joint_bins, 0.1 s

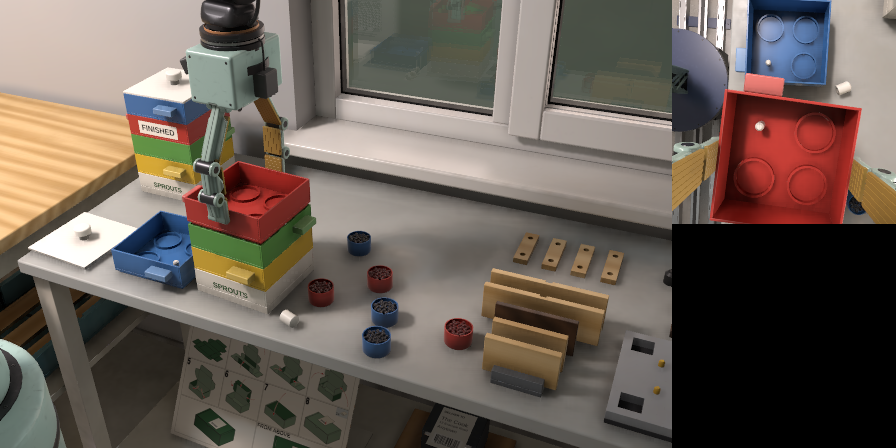R joints 13 19 133 -1 28 81, 531 -119 170, -1 0 -100, 100 -6 -1, 139. Torso joints 37. Base. Camera -321 -714 739, 76 39 -52, 44 -90 -3

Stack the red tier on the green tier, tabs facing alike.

128 128 128 128 127 128 195 128 128 128 128
